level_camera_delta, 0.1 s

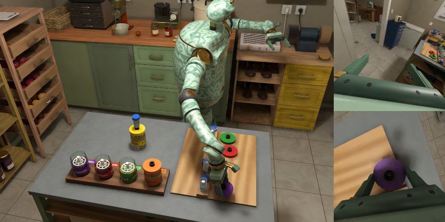R 213 1062 910, 23 97 -10, -39 0 -92, 82. L 731 859 1916, 27 34 -90, -96 -1 -29, 110. Base. Camera 1125, -2 58 82, 100 3 0

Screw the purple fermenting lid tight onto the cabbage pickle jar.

R486456503500503500490 L499500501 B500500500
